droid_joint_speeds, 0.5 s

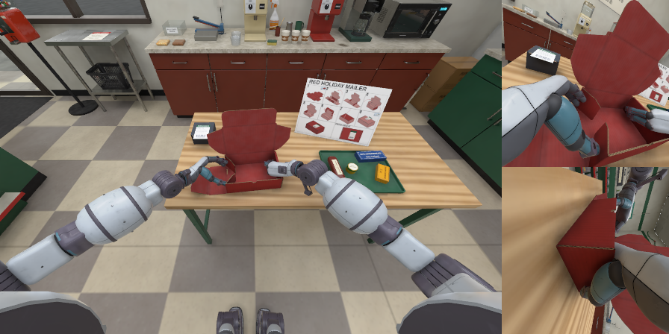R joints 30 39 -40 103 48 -32 -74, 688 -121 27, 79 -1 -61, 0 100 -2, 3, tips 18 44 152, 28 67 152, 7 69 154. L joints 29 52 -46 106 51 -18 65, 618 129 57, 8 -82 -57, -99 -10 1, 98, tips 20 1 153, 30 -117 154, 6 -118 154. Torso joints 545. Base. Head 0 52. Camera 134 1 716, 62 0 -79, 0 -100 0

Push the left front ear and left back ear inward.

[0.00, 0.00, 0.00, 0.01, 0.00, 0.00, 0.00, 1.00, 0.000, 0.000, 0.000, 0.000, 0.000, 0.000, 0.000, 0.000, 0.000, -0.01, -0.11, 0.04, 0.02, -0.16, -0.10, 0.08, 0.17, 0.002, 0.000, 0.002, 0.000, 0.000, 0.000, 0.000, 0.000, 0.000, -0.001, 0.000, 0.000, 0.000, 0.00, 0.00]
